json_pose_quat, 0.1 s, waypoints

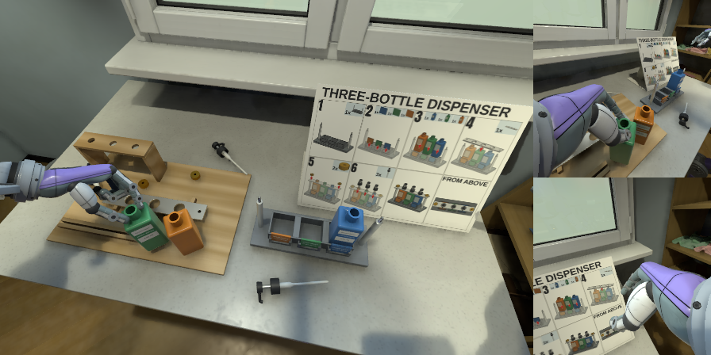R 408 -449 243, 45 45 -78, 71 -70 0, 31, tips 15 15 124, 15 78 125, 6 43 74, -10 40 66. L 355 274 156, -29 -51 -81, -88 48 1, 7, tips 15 -32 124, 16 -64 125, 7 -44 65, -10 -42 57. Base. Head 3 54. Camera 148 4 572, 58 3 -81, 5 -100 0
{"right": {"position": [0.408, -0.449, 0.243], "rotation": [0.127, -0.869, -0.365, -0.310], "gripper": 0.031, "thumb": [0.015, 0.015, 0.124], "index": [0.015, 0.078, 0.125], "middle": [0.006, 0.043, 0.074], "ring": [-0.010, 0.040, 0.066]}, "left": {"position": [0.355, 0.274, 0.156], "rotation": [0.267, 0.486, -0.817, 0.154], "gripper": 0.007, "thumb": [0.015, -0.032, 0.124], "index": [0.016, -0.064, 0.125], "middle": [0.007, -0.044, 0.065], "ring": [-0.010, -0.042, 0.057]}, "base": [0.000, 0.000, 0.000], "head": [0.051, 0.948]}

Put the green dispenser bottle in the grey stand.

{"right": {"rotation": [0.128, -0.869, -0.366, -0.309], "gripper": 0.030}, "left": {"position": [0.356, 0.264, 0.191], "rotation": [0.266, 0.485, -0.817, 0.161], "gripper": 0.000, "thumb": [0.016, -0.043, 0.121], "index": [0.017, -0.053, 0.122], "middle": [0.007, -0.044, 0.063]}, "head": [0.049, 0.946]}
